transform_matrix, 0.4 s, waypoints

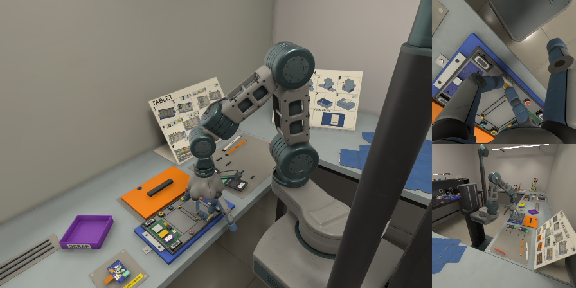R 354 180 864, 0 0 -100, -16 99 0, 8, tips 0 -13 157, 102 0 153, 0 15 158, -102 0 154. Base. Camera -138 514 1473, 68 -52 -52, -63 -78 -4
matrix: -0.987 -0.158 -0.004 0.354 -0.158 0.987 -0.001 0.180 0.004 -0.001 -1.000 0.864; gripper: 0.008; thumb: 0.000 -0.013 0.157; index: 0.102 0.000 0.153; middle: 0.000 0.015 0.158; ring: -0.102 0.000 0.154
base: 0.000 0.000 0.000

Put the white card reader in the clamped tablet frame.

matrix: -0.989 -0.149 -0.004 0.354 -0.149 0.989 -0.002 0.180 0.005 -0.001 -1.000 0.858; gripper: 0.000; thumb: 0.000 -0.007 0.154; index: 0.103 0.000 0.153; middle: 0.000 0.006 0.153
